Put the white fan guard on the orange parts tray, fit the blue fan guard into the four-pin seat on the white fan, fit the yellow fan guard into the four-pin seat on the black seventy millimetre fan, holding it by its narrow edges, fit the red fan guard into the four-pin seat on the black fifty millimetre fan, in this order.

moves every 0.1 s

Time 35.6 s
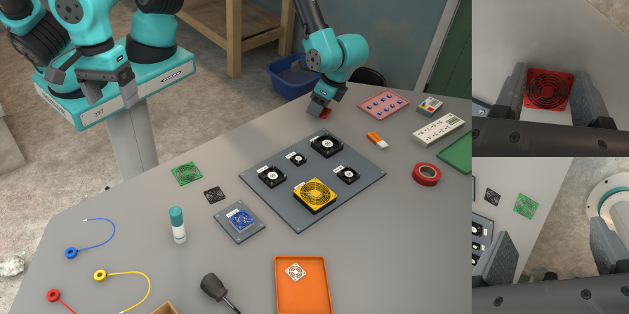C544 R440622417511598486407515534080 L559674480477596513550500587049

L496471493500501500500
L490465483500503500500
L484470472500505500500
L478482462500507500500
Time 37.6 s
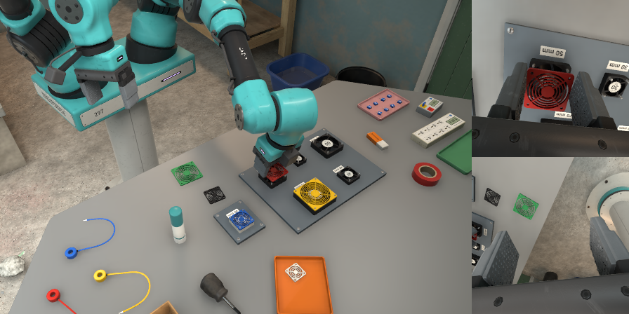C544 R440622417511598486407515534080 L522668416484596521580500560049

L500501500
hold
hold
L500501501
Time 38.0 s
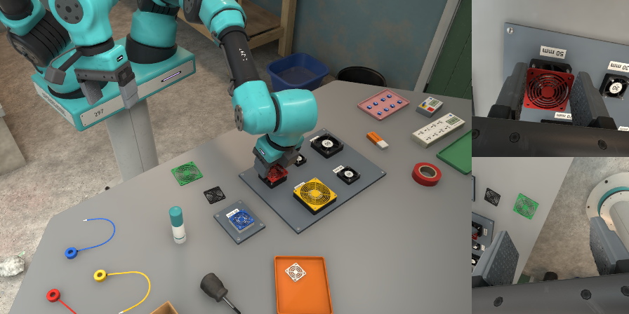C544 R440622417511598486407515534080 L522668416484596521580500560049

L499503502
L499503502
L500503501
L500502500
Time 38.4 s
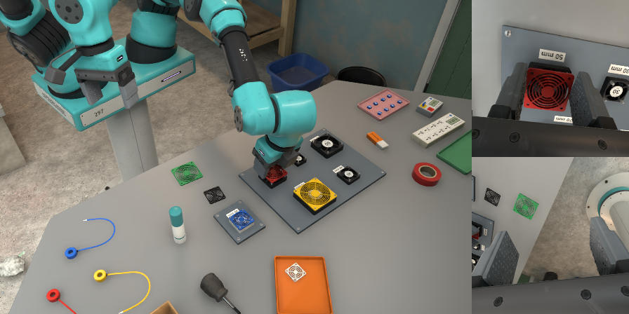C544 R440622417511598486407515534080 L522669417484596521580500560049

L500502500
L500501500
L500502500
hold
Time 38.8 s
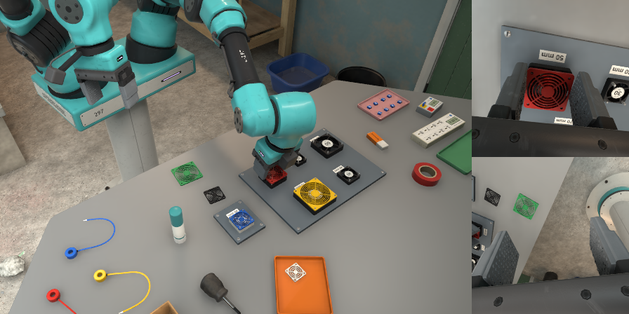C544 R440622417511598486407515534080 L522670417484596521580500560049

L501501499
hold
L500500501
hold
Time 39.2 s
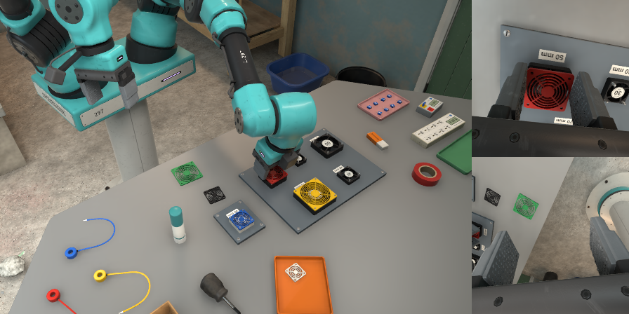C544 R440622417511598486407515534080 L522670417484596521580500560049

L499501501
L499501500
L499501499
L500501499500501500500
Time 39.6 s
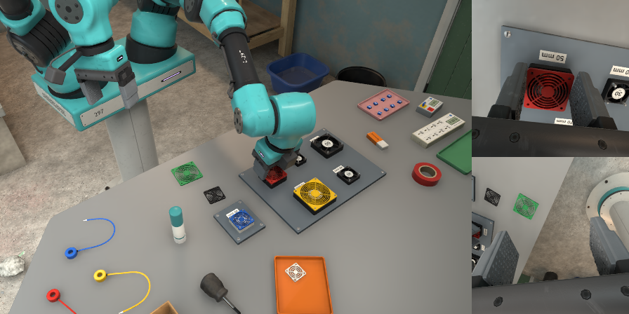C544 R440622417511598486407515534080 L522670417484596521580500559049

L501501499
hold
L500502500
L500503500499500500500
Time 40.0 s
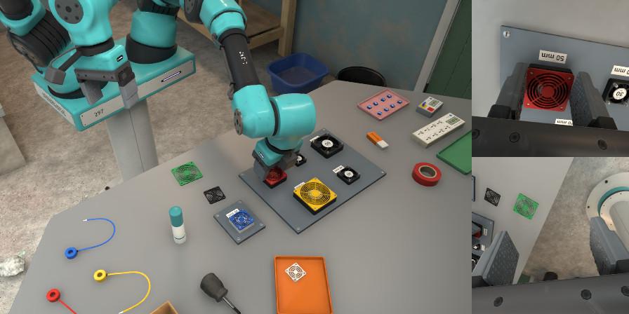C544 R440622417511598486407515534080 L522671417484596521581500559049

L500504500
L500503500
hold
hold
L500501500500500500511
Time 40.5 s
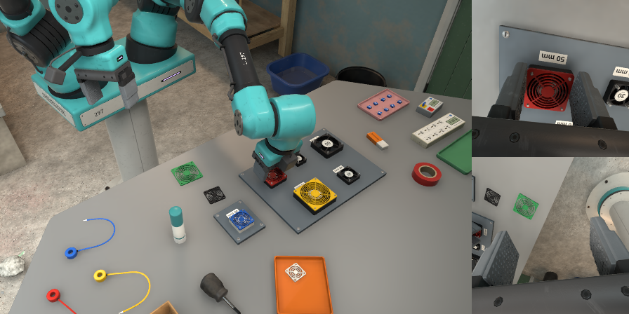C544 R440622417511598486407515534080 L522672417484597521581500559049

hold
hold
hold
L500498500
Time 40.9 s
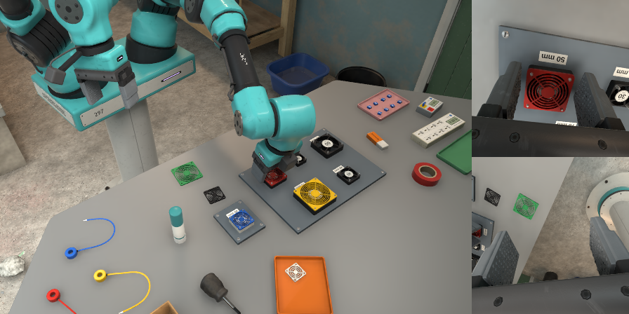C544 R440622417511598486407515534080 L522672417484597521581500559060

L500494500
L500488500
L500482500
L499474502
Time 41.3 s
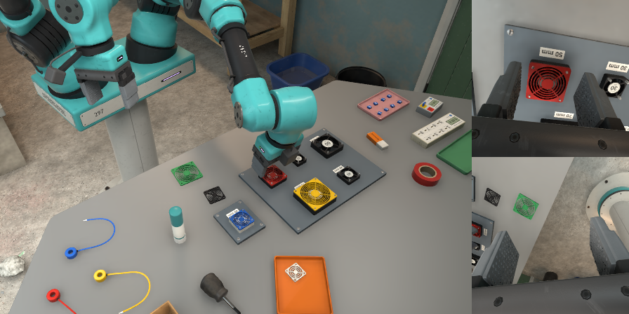C544 R440622417511598486407515534080 L522666417484597521581500559060

L497465506
L495460511
L493460517
L492461520
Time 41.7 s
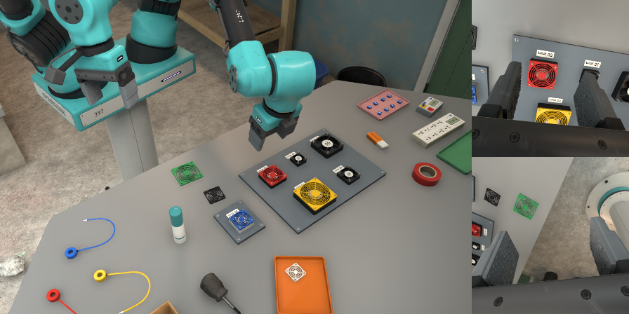C544 R440622417511598486407515534080 L519649423485597520581500559060

L492465520
L492473516
L494481511
L497489507
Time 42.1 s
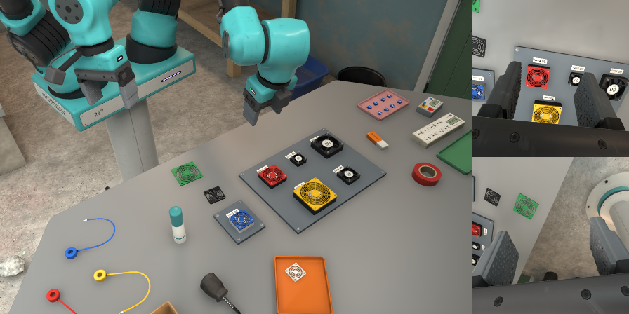C544 R440622417511598486407515534080 L516638429485597520581500559060

hold
hold
hold
hold
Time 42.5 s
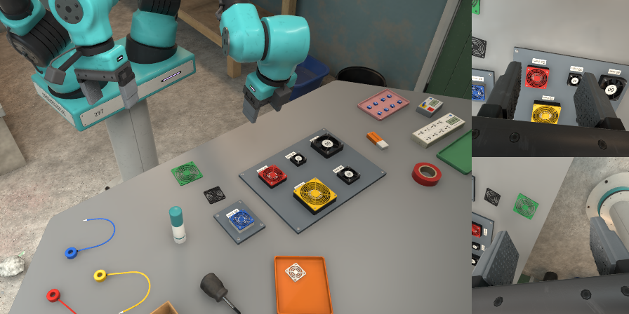C544 R440622417511598486407515534080 L516637429484597521581500559060

hold
hold
hold
hold
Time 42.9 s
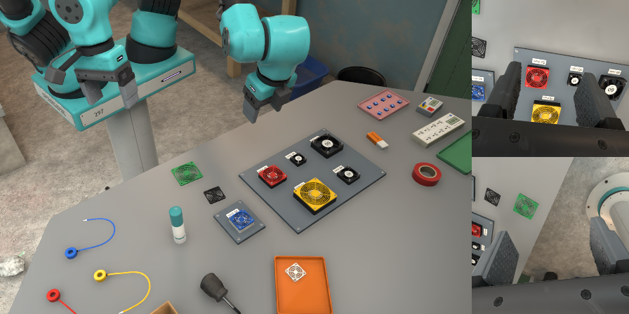C544 R440622417511598486407515534080 L516638429484597521581500559060

done
